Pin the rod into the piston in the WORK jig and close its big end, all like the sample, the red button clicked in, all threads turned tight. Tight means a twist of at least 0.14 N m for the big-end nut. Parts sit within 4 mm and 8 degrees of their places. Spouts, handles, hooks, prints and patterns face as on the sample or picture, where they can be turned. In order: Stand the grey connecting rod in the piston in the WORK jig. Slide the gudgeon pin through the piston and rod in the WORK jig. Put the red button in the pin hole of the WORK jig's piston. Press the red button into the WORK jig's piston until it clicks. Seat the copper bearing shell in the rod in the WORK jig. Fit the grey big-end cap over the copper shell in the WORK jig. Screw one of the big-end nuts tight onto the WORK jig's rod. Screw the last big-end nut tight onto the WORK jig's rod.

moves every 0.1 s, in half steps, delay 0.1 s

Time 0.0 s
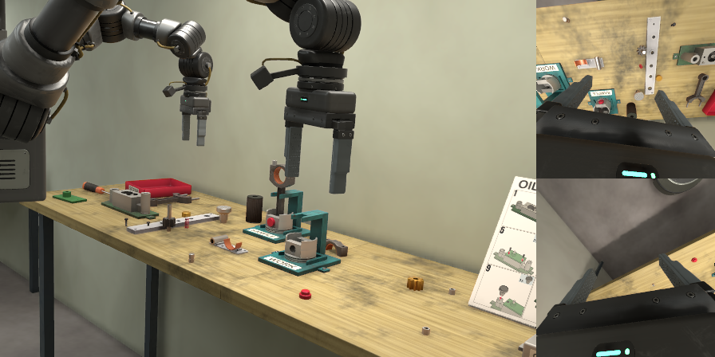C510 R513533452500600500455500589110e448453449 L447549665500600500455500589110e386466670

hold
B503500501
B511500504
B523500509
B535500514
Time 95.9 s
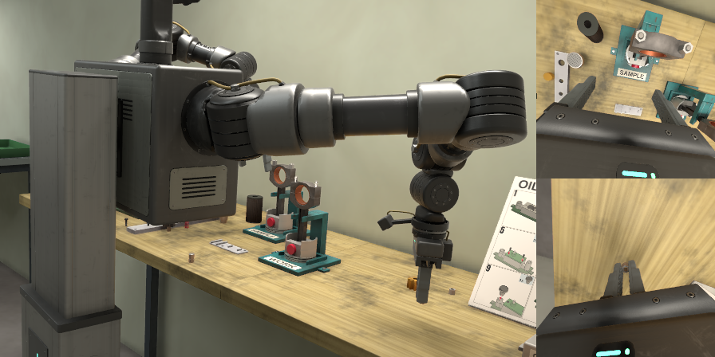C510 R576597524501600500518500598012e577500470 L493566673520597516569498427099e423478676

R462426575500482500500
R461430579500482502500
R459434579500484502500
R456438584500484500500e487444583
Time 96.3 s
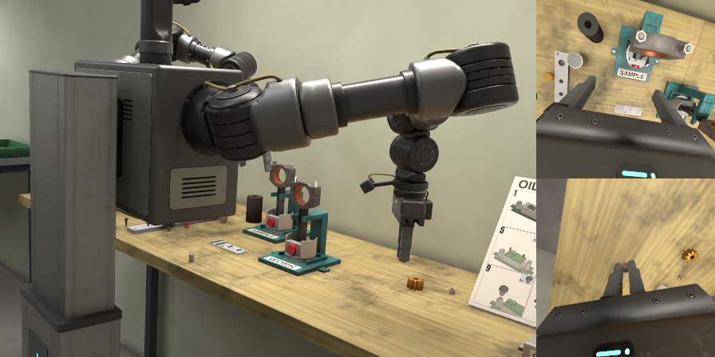C510 R568582539500600500505500600012e577490485 L493566674520597516569498427099e423478676

R455444587500484500500e476430590
R453448589500486500500e470434591
R451450590500488500500e469450587
R451454590500486502500e469464585
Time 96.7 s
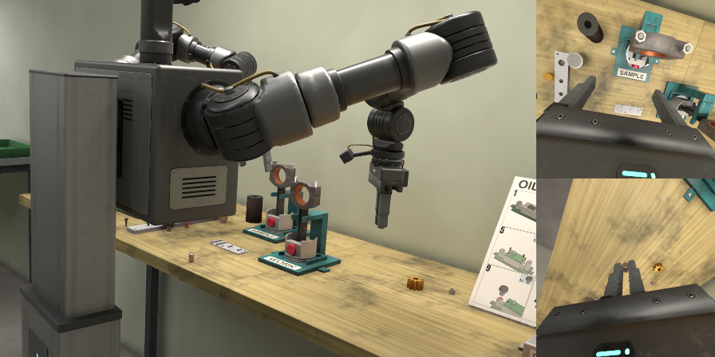C510 R559570557501600500495500600012e571478504 L493566674520597516569498427099e423478676

R452456592500486502500
R452460593500488500500
R450460594502490500500
R450462594502490500500
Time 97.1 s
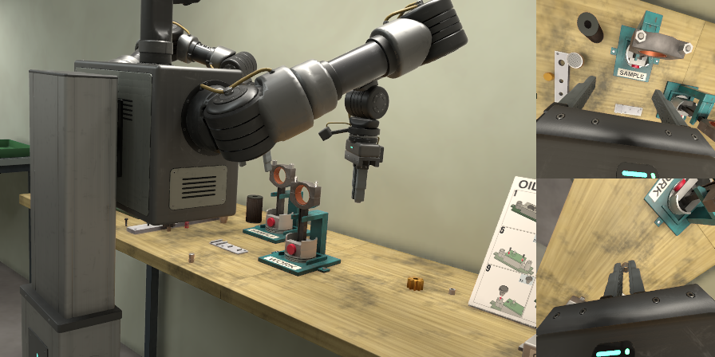C510 R549561576500600499486501599012e563472522 L493566673520597516569498427099e424478676

R450462592500490500500
R450464592500492500500e437476583
R452472593500492500500e426470579
R455484587502494500500e429480572
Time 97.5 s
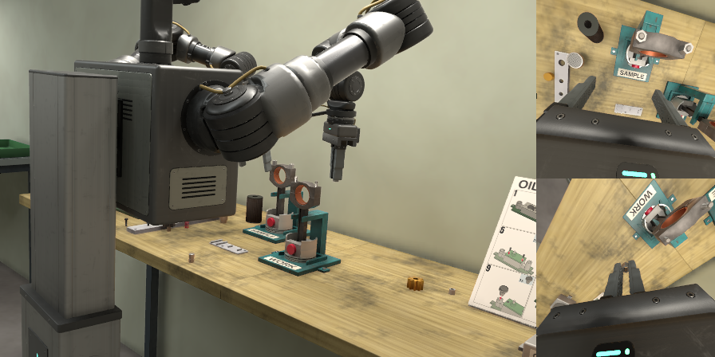C510 R538554595500600499480501598012e550467539 L493566674520597516569498427099e424478676

R463500570502494500500e448498559
R475514549
R489520525
R497518507
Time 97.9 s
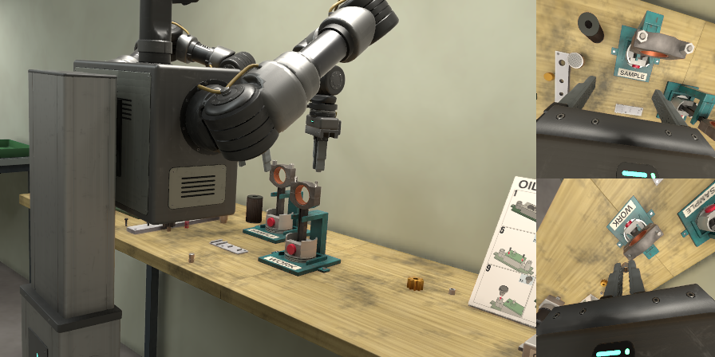C510 R531554608500600500476501597012e542468549 L493566674520597516569498427099e423478676

R502510500
hold
hold
hold
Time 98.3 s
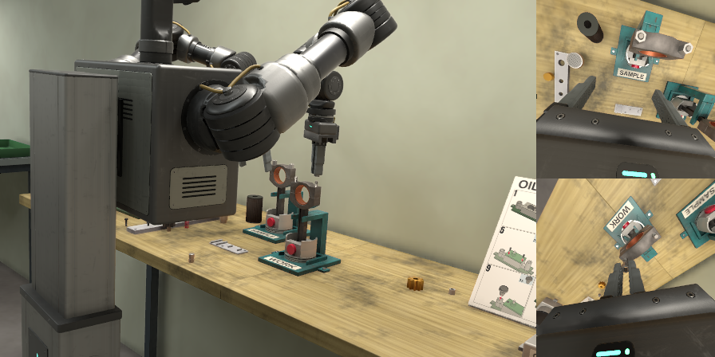C510 R531556609500600500476500597012e542469549 L493566674520597516569498427099e424478676

R500502500
R502506500
R501512498
R501514498
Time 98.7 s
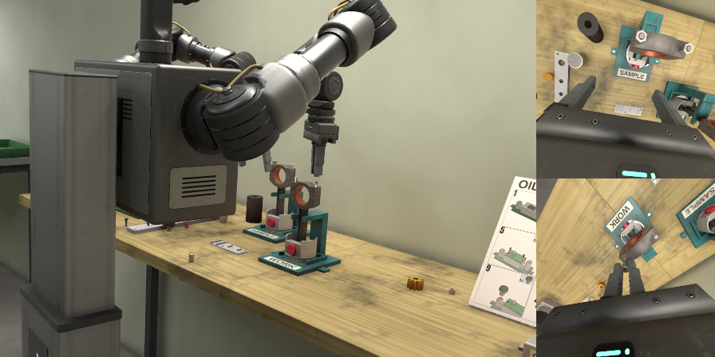C510 R531557609500600500476500597012e543469549 L493566674520597516569498427099e423478676

R500516500
R500518500
R500518500
R502514500
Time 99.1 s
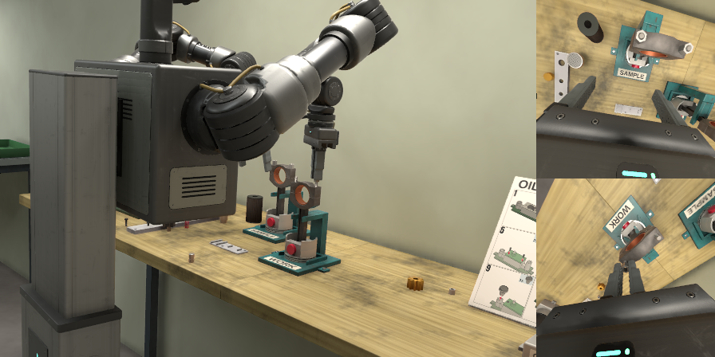C510 R531561609500600500476500597012e544472550 L493566674520597516569498427099e423478676

R500510500
R500506500
hold
hold
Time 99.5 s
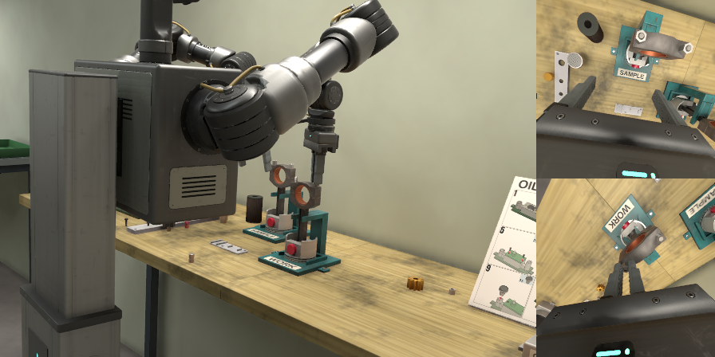C510 R531562609500600500476500597012e544472550 L493566673520597516569498427099e424478676

R500504500
hold
R500504500500506500500
R500504500500542500500
R500504500500584500500
R500504500500606500500
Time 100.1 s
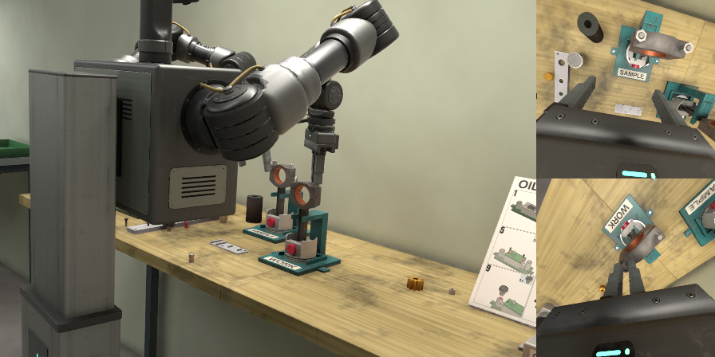C510 R531562609500600500495500600012e545474550 L493566674520597516569498427099e424478676

R500504500500612500500e509516502
R500504500500612500500e502508501
R500504500500612500500e500502500
R500504500500612500500e500502500
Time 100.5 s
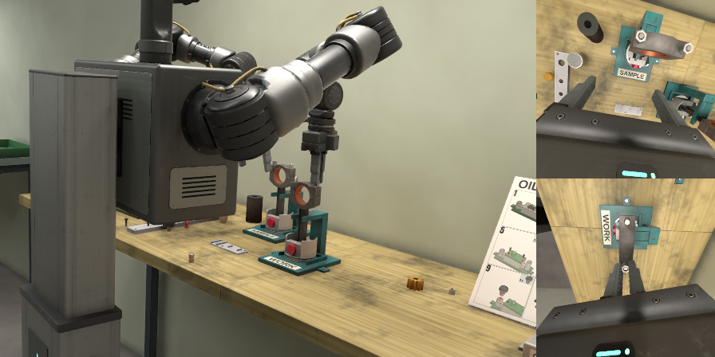C510 R531562609500600500567500575012e546476550 L493566674520597516569498427099e423478676

R500504500500612500500e500500500
R500504500500612500500e500502502
R500504500500614500500e500502502
R500504500500612500500e500502502
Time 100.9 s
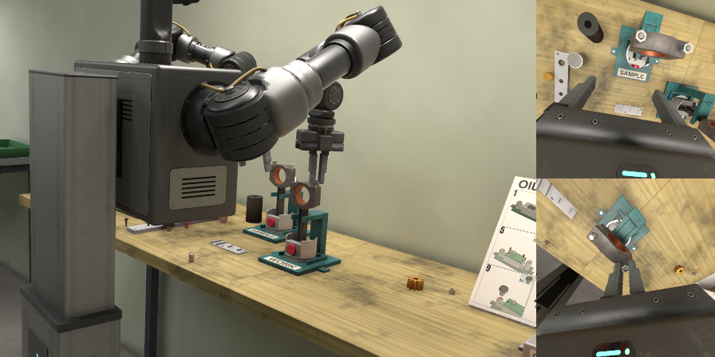C510 R531562609500600500600500505012e546476550 L493566674520597516569498427099e423478676

R500504498500612500500e498498500
R500504498500614500500e500502502
R500504500500614500500e499502502
R500504500498612500500e499504504
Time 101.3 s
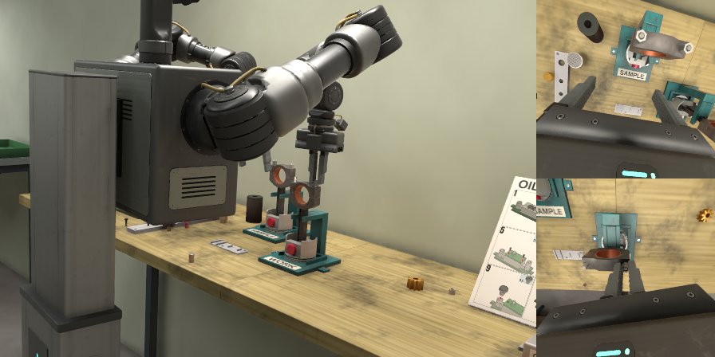C510 R531562609500600501574501433012e546476550 L493566674520597516569498427099e423478676

R500504500498612500500e497500503
R498504500500612500500e499502502
R498504499500612500500e501506504
R498506499500614500500e501506504
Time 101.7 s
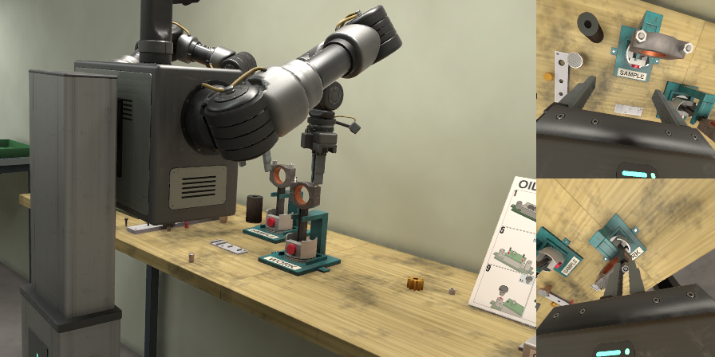C510 R531562609500600501505501400012e546476550 L493566674520597516569498427099e423478676

R500506500498612500500e500504502
R500506500498614500500e497502503
R500506500498614500500e500504502
R498506500500612500500e499502502
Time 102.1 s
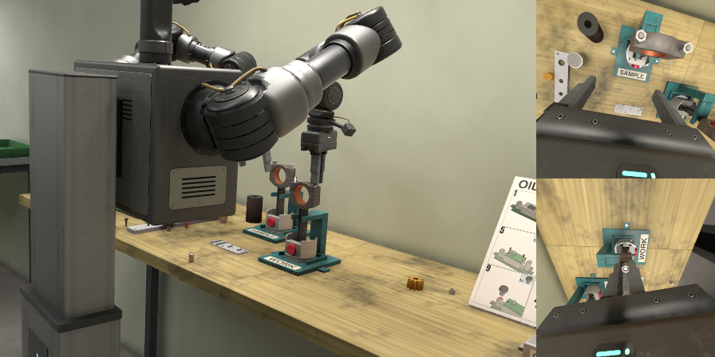C510 R532562609500600500433500426012e546476550 L493566674520597516569498427099e423478676

R500506500500612500500e500504502
R500506500500612500500e499502502
R500506500500614500500
R500506500498612500500e501506504
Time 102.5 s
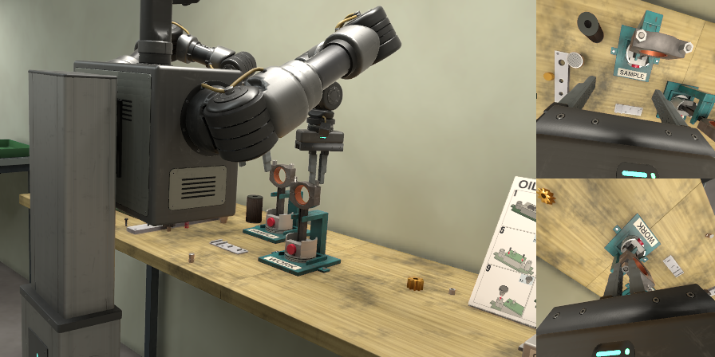C510 R531562609500600500400500495012e546476551 L493566673520597516569498427099e423478676

R500506500499606502510e500502502
R500506500500570500500
R498504500500528500500
hold
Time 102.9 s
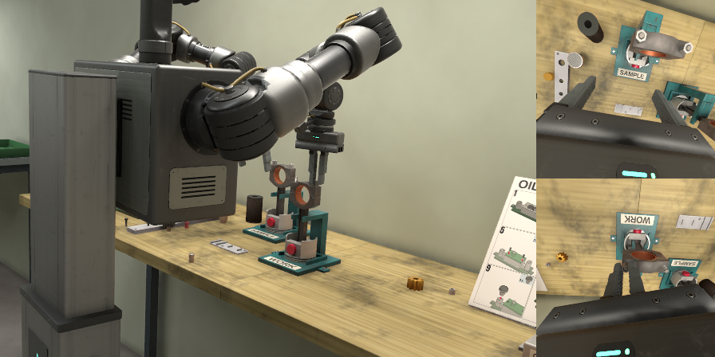C510 R531562608500600500415500552019e546477551 L493566673520597516569498427099e423478676

R500500500500492500500
R500500500500454500500
R500498498500414500500
R500498498500392500500e485476497
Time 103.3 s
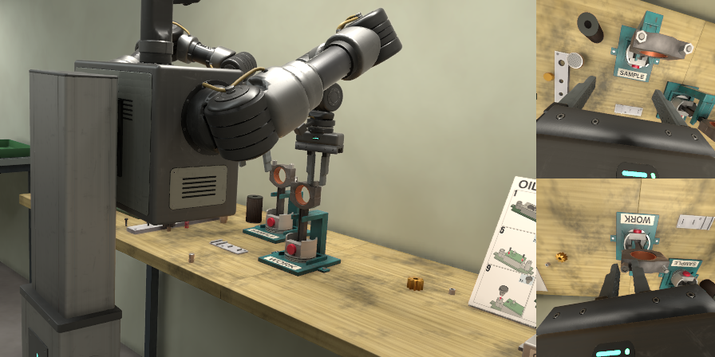C510 R531563609500600500406500534022e546475551 L493566674520597516569498427099e423478676

R500500500500388500500
R500500500500388500500
R500500500500388500500e481474498
R500498500500386500500
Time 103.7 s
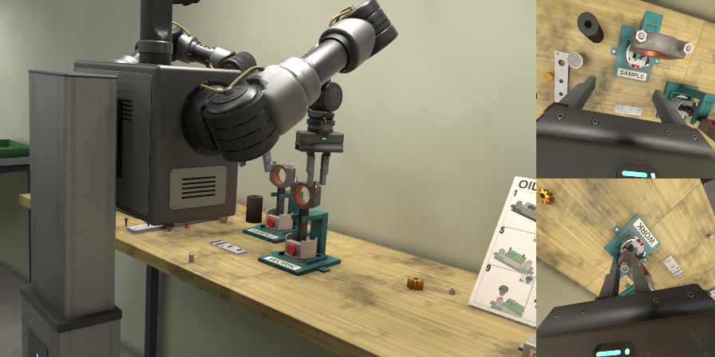C510 R531563609500600500410500457022e542470550 L493566674520597516569498427099e423478676

R500498500500386500500
R500500498500386500500e479476499
R500500500500386500500
R500500500500386502500
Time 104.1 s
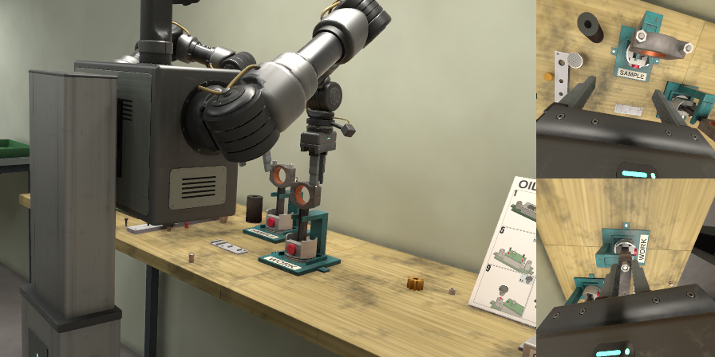C510 R531563609501600500469500405022e537465550 L493566674520597516569498427099e423478676

R500498500500388502500
R500498498502388500500e491488498
R500498498502386500500e500496498
R500500500500386500500e502500500
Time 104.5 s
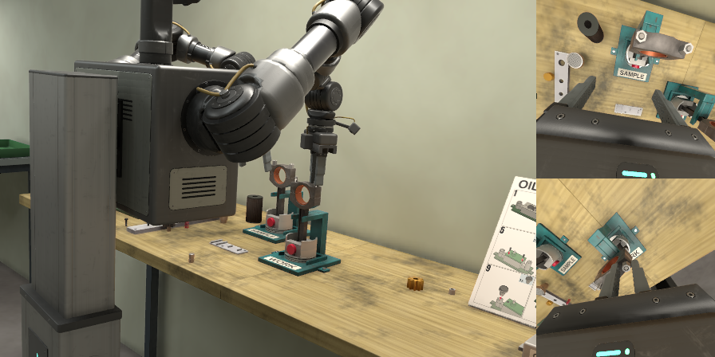C510 R531562609500600500547500412022e536463550 L493566674520597516569498427099e423478676

R500500500500386500500e500502500
R500500500500386500500e502502500
R500500500500386500500
R500498500500388500500e500500500
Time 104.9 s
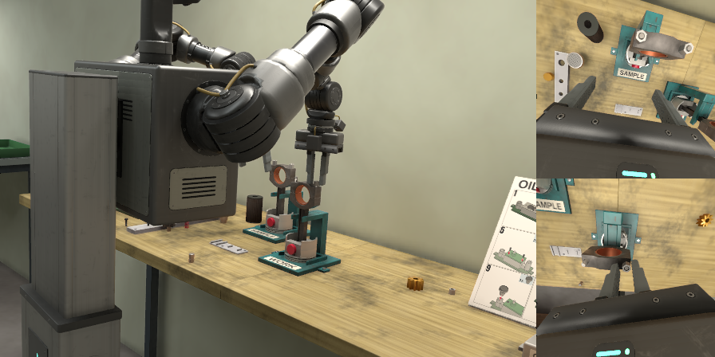C510 R531562609500600500596500473022e535463550 L493566674520597516569498427099e423478676

R500498498500388500500
R500500500500386502500e504502499
R500500500500386500500e504502499
R500500500500386500500
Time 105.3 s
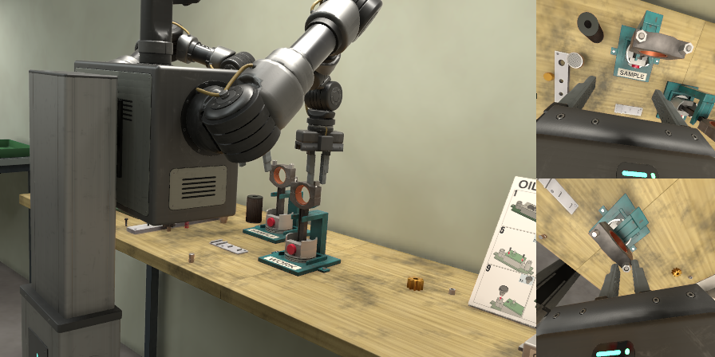C510 R531562609500600500587500550022e535463550 L493566674520597516569498427099e423478676

R500500500500386500500e500500500
R500498500500386500500e502500500
R500498500500392500500e504502499
R501500498500430500500
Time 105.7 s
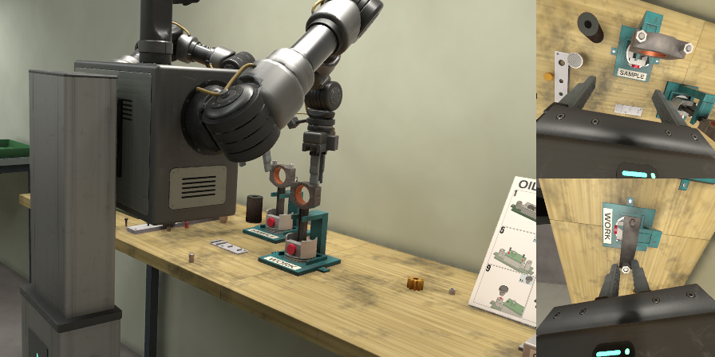C510 R531562609500600500524500597022e535463550 L493566674520597516569498427099e423478676

R500500500500472500500
R500500500
R498500500500500500487
hold
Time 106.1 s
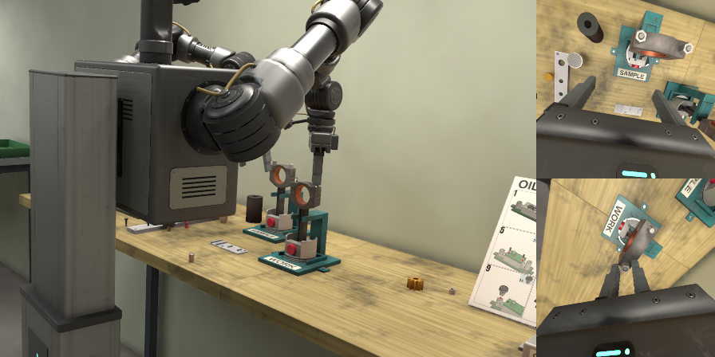C510 R531562609500600500503500600022e535463550 L493566674520597516569498427099e423478676

hold
hold
hold
hold
R500500500500544500500
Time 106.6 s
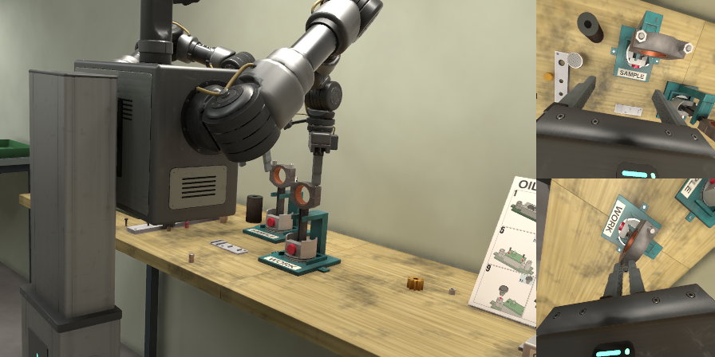C510 R531562609500600500503500600012e535463550 L493566674520597516569498427099e423478676

R500500500500588500500
R502500500500610500500
R502500500500610502500
R500500498500610500500
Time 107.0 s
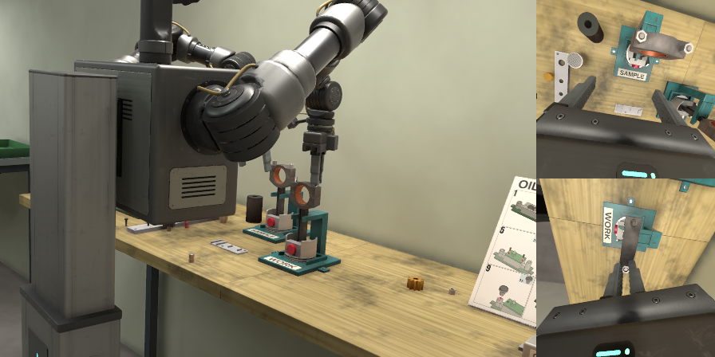C510 R531562609500600500558500582012e540467550 L493566674520597516569498427099e423478676

R500500498500610500500
R500500498500610500500
R500500500500610500500
R500500500500610500500
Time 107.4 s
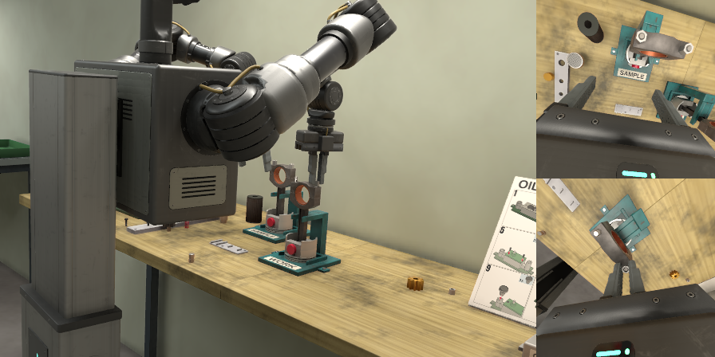C510 R531562609500600500599500517012e544472550 L493566674520597516569498427099e423478676

R500500500500612500500e513518501
R500500500500612500500
R500500498500610500500e504510501
R500500498500610500500e502504500
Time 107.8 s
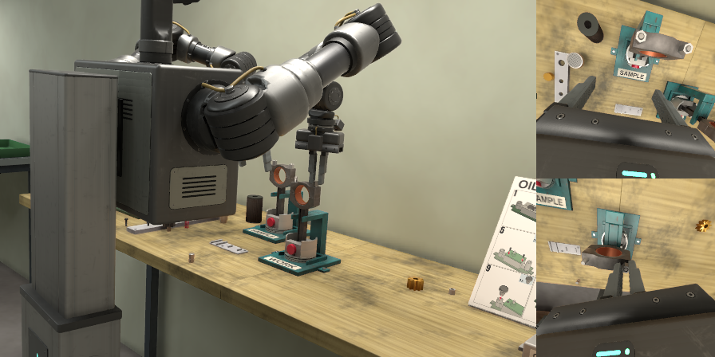C510 R531562609500600500581500442012e546476550 L493566674520597516569498427099e423478676

R500500498500610500500e498498500
R500500500500610500500e499500502
R500500500500612500500e499500502
R500500500500612500500e499502502
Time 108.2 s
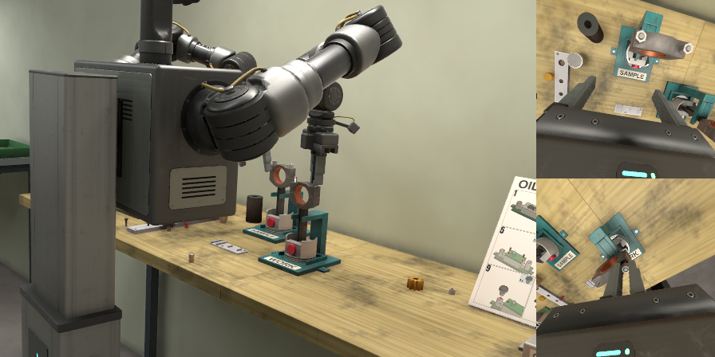C510 R531562609500600500517500401012e546476550 L493566674520597516569498427099e423478676

R500500500500610500500e498498500
R498500500500610500500e499500502
R498500500500612500500e502504501
R498500500500610500500e500502502
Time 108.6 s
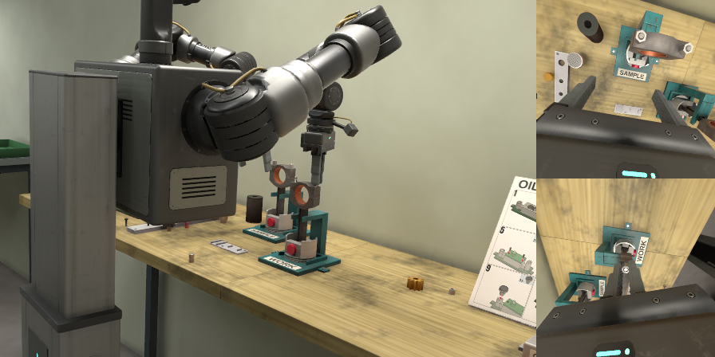C510 R531562608500600500443500418012e546476551 L493566674520597516569498427099e423478676

R500500500500612500500e500502500
R500500500500610500500e498500500
R500500500500610500500e502502500
R500500500500610500500e500498500
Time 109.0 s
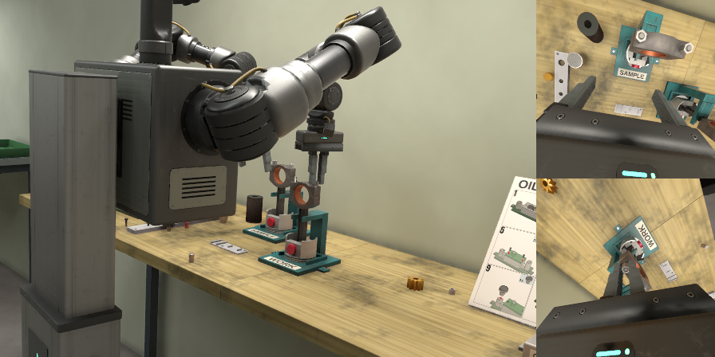C510 R531562609501600500402500483012e546476551 L493566674520597516569498427099e423478676

R500500500500604502510
R500500500500568502500
hold
R500500500500504500500
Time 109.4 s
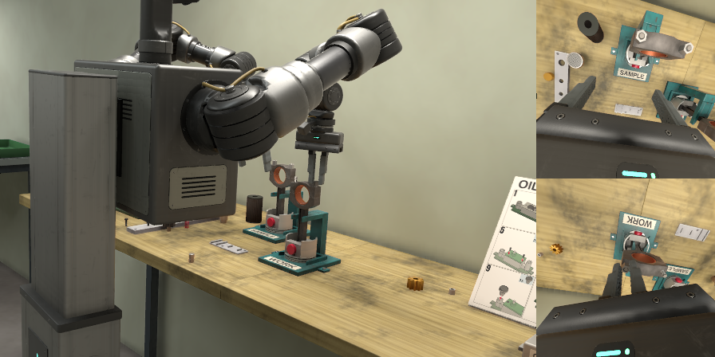C510 R531562609500600500409500541022e547477551 L493566674520597516569498427099e423478676

R500500500500492500500
R498500499500456500500e491484498
R500500498500414500500
R500498500500390500500
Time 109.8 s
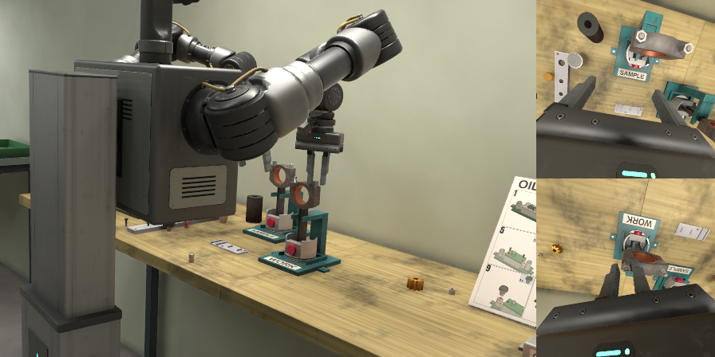C510 R531563609500600500403500522022e545475551 L493566674520597516569498427099e423478676

R500498500500386500500
R500498500502386500500e483474496
R500500500502386500500
R500500498500386500500
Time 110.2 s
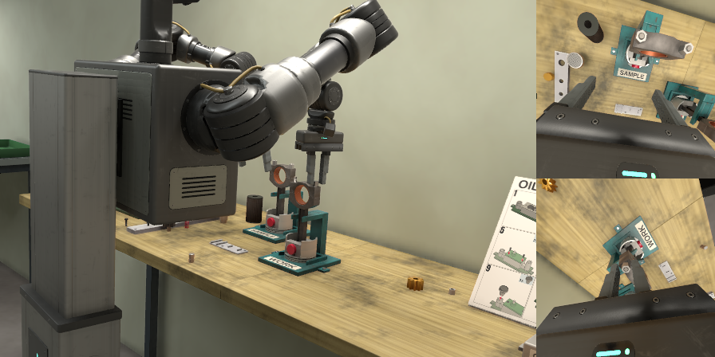C510 R531562609500600500417500445022e542470550 L493566674520597516569498427099e423478676

R500500498500388500500e480474501
R500500500500388500500
R500498500500386500500
R500500500500388500500
